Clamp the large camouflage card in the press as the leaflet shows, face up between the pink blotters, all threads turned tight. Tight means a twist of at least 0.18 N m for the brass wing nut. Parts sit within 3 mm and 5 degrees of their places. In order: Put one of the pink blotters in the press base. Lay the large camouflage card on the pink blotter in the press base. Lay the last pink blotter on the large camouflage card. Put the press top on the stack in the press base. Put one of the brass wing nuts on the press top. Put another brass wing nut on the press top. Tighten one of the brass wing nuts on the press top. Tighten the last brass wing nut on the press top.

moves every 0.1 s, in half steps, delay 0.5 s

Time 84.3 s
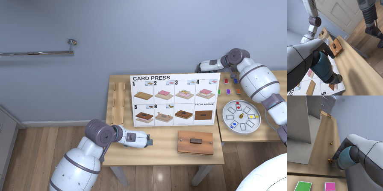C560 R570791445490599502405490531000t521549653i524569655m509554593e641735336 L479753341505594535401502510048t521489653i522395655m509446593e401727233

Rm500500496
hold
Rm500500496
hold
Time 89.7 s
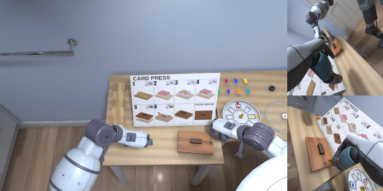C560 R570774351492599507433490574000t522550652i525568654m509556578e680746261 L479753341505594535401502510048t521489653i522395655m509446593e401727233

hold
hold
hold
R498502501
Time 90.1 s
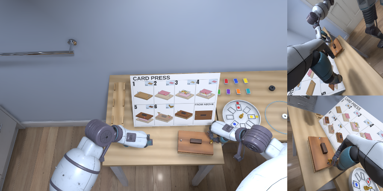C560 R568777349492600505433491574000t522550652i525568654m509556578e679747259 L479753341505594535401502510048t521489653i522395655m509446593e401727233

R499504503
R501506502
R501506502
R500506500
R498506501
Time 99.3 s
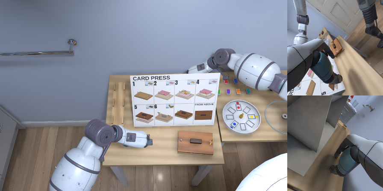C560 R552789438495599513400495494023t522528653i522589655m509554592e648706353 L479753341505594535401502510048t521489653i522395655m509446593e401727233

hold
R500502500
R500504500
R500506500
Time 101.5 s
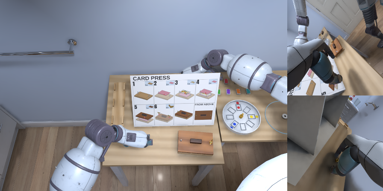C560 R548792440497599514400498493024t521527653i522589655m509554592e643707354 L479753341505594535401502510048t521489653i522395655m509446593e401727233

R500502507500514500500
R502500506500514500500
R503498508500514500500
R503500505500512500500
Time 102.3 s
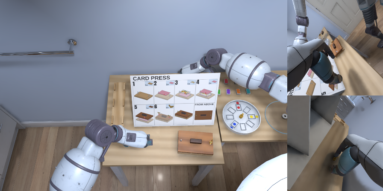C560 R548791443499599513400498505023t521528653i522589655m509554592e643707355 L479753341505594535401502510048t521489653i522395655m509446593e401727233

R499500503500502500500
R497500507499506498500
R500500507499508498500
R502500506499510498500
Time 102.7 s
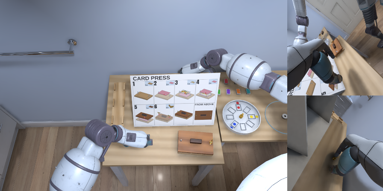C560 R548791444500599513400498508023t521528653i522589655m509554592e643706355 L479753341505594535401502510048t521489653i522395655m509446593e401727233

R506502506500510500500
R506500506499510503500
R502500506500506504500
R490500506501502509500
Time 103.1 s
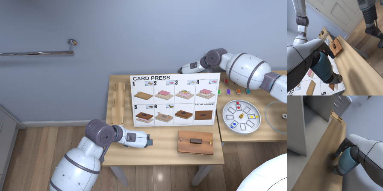C560 R548791445501599513401499512023t521528653i522589655m509554592e642706355 L479753341505594535401502510048t521489653i522395655m509446593e401727233

R482498509502498515500
R482498509503498517500e494516494
R485500507503500512500
R489500505503500508500
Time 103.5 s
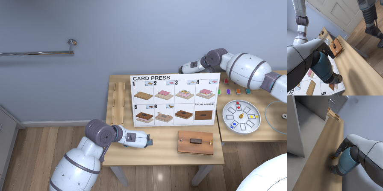C560 R549791446500599512402498518023t521528653i522589655m509554592e643706355 L480753341505594535401502510048t521489653i522395655m509446593e401727233

R495502503502500506500
hold
hold
hold
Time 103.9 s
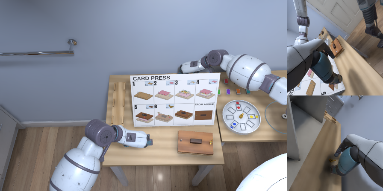C560 R545791448491599514402488517023t521528653i522589655m509554592e642709354 L479753341505594535401502510048t521489653i522395655m509446593e401727233

R499502498500496500500t500504500i500496500
R499502498502492499500t500505500i501493500
R499502498503492501500t500505500
R500500500503494501500t500505500i501495500
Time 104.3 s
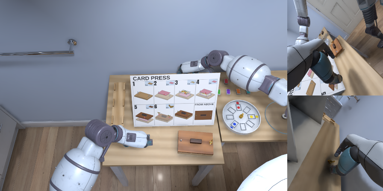C560 R544791448488598515402486517023t521528653i522589655m509554592e642710353 L479753341505594535401502510048t521489653i522395655m509446593e401727233

Rt500504500i500495500
R500500500t500504500
Rt500502499
Rt500507498i501493498m500500498
Rt500501500i500499500m500500501
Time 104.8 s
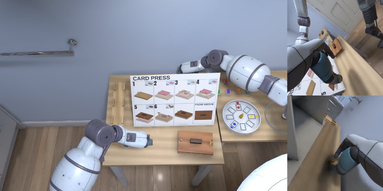C560 R544791448488598515402486513015t521533653i523582655m509554593e641711353 L479753341505594535401502510048t521489653i522395655m509446593e401727233

Rt500503500i500497500m500500499
R502502499t500499501i500501501m500500501
Rt500503500i501496500
Rt500503500
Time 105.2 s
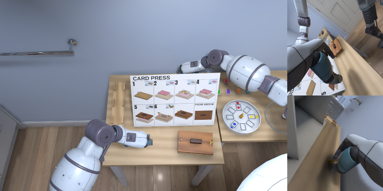C560 R544791448488598516402486512009t522537653i523578655m509554593e641711353 L479753341505594535401502510048t521489653i522395655m509446593e401727233

Rt500504500i500496500
Rt500503500i500496500
Rt500503500i500496500
Rt500504500i501496500
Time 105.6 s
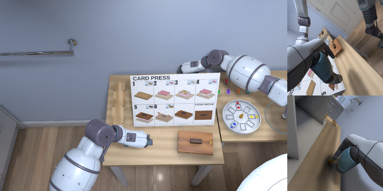C560 R544791448488598516402486512004t522540653i524574655m509554592e641711353 L479753341505594535401502510048t521489653i522395655m509446593e401727233

Ri501496500
Rt499504500
Rt499500500i500499500
Rt500505498i500494498m500500499
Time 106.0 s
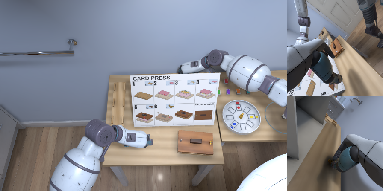C560 R544791448488598516402486512000t522544653i524569655m509554593e641711353 L479753341505594535401502510048t521489653i522395655m509446593e401727233

Rt501510497i501489496m500499496
Rt502513496i502487495
Rt502511497i502490496m500500496
Rt501507498i501494498m500500496
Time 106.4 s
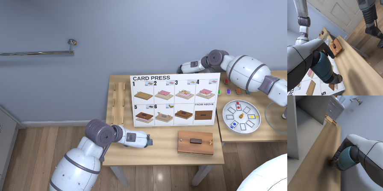C560 R544791448488598516402486512000t521547653i525567655m509554593e641711353 L479753341505594535401502510048t521489653i522395655m509446593e401727233

Rt501505499i501495499m500500496
Rm500500496
Ri501494498m500500496
Rm500500496
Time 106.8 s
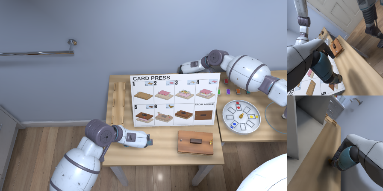C560 R544791448488598516402486512000t521548653i525565655m509554588e641711353 L479753341505594535401502510048t521489653i522395655m509446593e401727233

hold
Rm500501498
hold
hold
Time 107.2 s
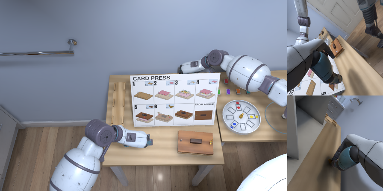C560 R544791448488598516402486512000t521548653i525566655m509554583e641711353 L479753341505594535401502510048t521489653i522395655m509446593e401727233

hold
hold
hold
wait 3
R500496500
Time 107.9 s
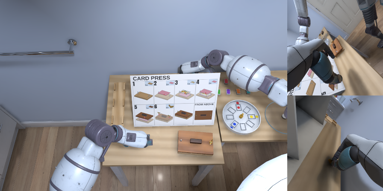C560 R544791448488598516402486512000t521548653i525566655m509555580e641711353 L479753341505594535401502510048t521489653i522395655m509446593e401727233

R500488500
R501482502t502506498m500501500
R500480500
R500486500
R500492500
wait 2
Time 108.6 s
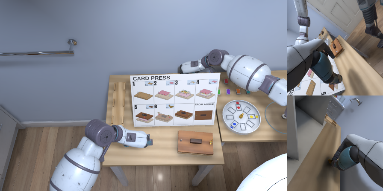C560 R544789448488598516402486512000t521548653i525566655m509555580e642710353 L479753341505594535401502510048t521489653i522395655m509446593e401727233

R521498496
R542498492
R562498487t502506498
R566498485e551492480
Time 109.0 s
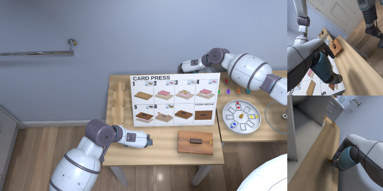C560 R544787447488598516402486512000t522548653i525566655m509556580e643709354 L479753341505594535401502510048t521489653i522395655m509446593e401727233

R573498485e554488478
R570498487
R560498486
R547500489
R528500492
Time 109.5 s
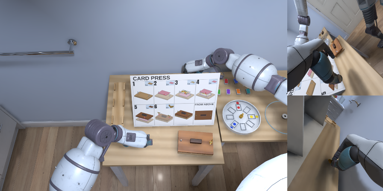C560 R553787446488598516402486512000t522548653i525566655m509556580e651708350 L479753341506594535401502510048t521489653i522395655m509446593e401727233

R511500498
hold
hold
hold
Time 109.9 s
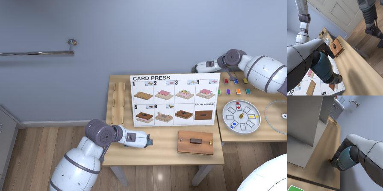C560 R566787443488598516402486512000t522548653i525566655m509556580e660707345 L479753341506594535401502510048t521489653i522395655m509446593e401727233

R521484496
R546468490500502500500
R575448484500504500500e566464473
R585442473500506500500e578456463
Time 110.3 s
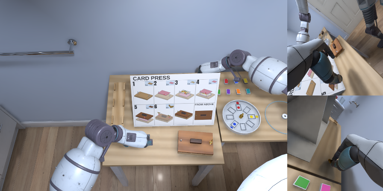C560 R569787442488598516402486512000t522548653i525566655m509556580e661707345 L479753341505594535401502510048t521489653i522395655m509446593e401727233

R587444455500508500500e590452448
R576452433498512501500t502508498i501493498m500500499
R560470411498516501500t502509497i501491497
R541480396498518501500t502510497i501490496
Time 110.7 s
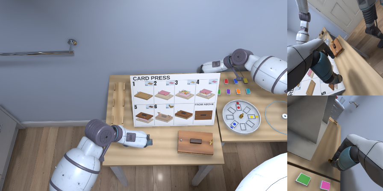C560 R574782441488598516402486512000t522548653i525566655m509556580e668703342 L479753341506594535401502510048t521489653i522395655m509446593e401727233

R529492385498520501500t503512496i502489495
R524494384500520500500t503513495i502488495e571444425
R519498384500520500500t503513496
R511496387500520500500
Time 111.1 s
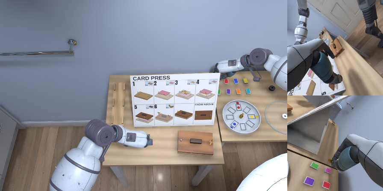C560 R590772431489598517403486519000t522548653i525566655m509556579e687694329 L480753341506594535401502510048t521489653i522395655m509446593e401727233

R497500391497522499500
R480498397498522501500
R461498409498522501500
R446498418500522500500
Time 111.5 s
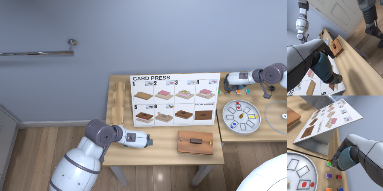C560 R597770408492598519407486533000t522549652i525565654m509556579e702683313 L480753341506594535401502510048t521489653i522395655m509446593e401727233

R431500425500524500500
R423500426500524500500
R414498427500524500500
R405498432500524500500
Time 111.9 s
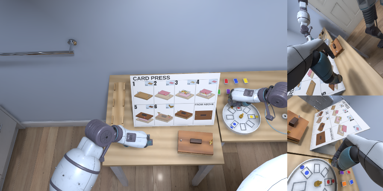C560 R595769387494598519412486546000t522549653i525566654m509556579e708679303 L480753341506594535401502510048t521489653i522395655m509446593e401727233

R399500441500520500500e442602536
R392502452500516500500e424610545
R387502463502514499500e409614550
R382504470502512499500e394616550
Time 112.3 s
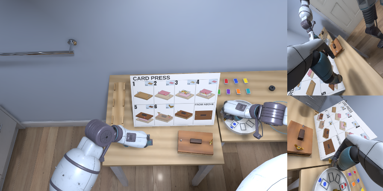C560 R582769371497598519421486560000t522549653i525566654m509556579e705689304 L479753341505594535401502510048t521489653i522395655m509446593e401727233

R385506475500510500500e387608545
R394508477500508500500e390596539
R410510481502506499500t502509497i501491497m500500499e404576527
R439520486t502504499i501495499
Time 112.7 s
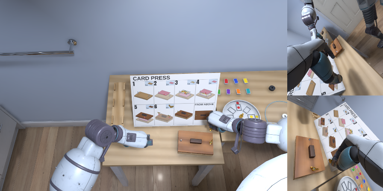C560 R561769360500598519430486570000t522549653i525566654m509556579e691711312 L480753341505594535401502510048t521489653i522395655m509446593e401727233

R467520492500502500500
R488516496m500500501
hold
hold
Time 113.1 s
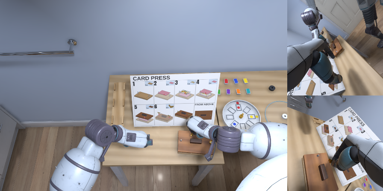C560 R539770355501598519435486575000t522549653i525566654m509556579e670730319 L479753341505594535401502510048t521489653i522395655m509446593e401727233

hold
R495510496498500497500
R489518493496500493500
R489522493
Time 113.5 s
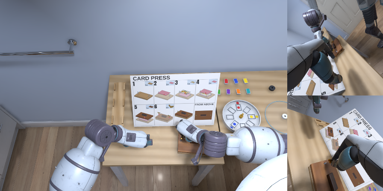C560 R533774353502598519436486576000t522548653i525566655m509556579e665734320 L479753341505594535401502510048t521489653i522395655m509446593e401727233

R493518497496500498500
hold
hold
R500500500
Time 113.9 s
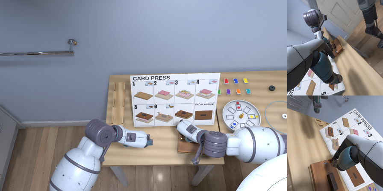C560 R532775353503598519436488576000t522548653i525566655m509556579e663735320 L479753341505594535401502510048t521489653i522395655m509446593e401727233

hold
hold
R500500500
R501504502502500499500
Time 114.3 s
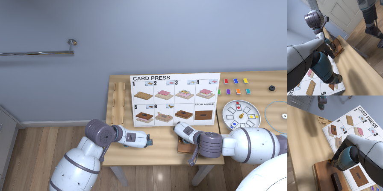C560 R531778352505599516436490576000t522548653i525566655m509556579e662736320 L479753341505594535401502510048t521489653i522395655m509446593e401727233

R501506502
R501506502
R499504503
R501506502
R500506500
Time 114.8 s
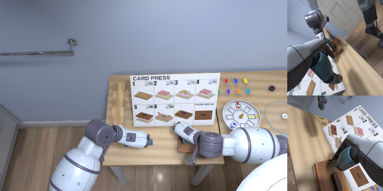C560 R531778352505599517436490576000t522548653i525566655m509556579e662736320 L479753341505594535401502510048t521489653i522395655m509446593e401727233

R500506500
R500504500
hold
hold
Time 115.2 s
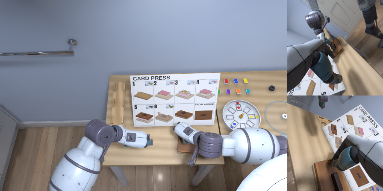C560 R531779353505598517435490576000t522548653i525566655m509556579e662737319 L479753341505594535401502510048t521489653i522395655m509446593e401727233

Rt500504499i500496499
Rt500501500i500499500
Rt500499500i500501500
hold
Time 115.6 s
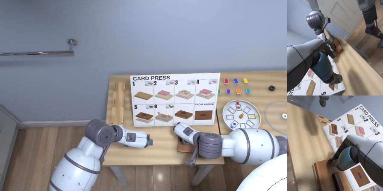C560 R531780352505598517435490576000t522548653i525566655m509556579e662737319 L479753341505594535401502510048t521489653i522395655m509446593e401727233

Rt500499500i500501500
Ri500501500
Rt501497500i500503500
Rt500493500i499509499m500499504
Rt499490500i498511500m500499508
Rt499489500i498512500m500497506
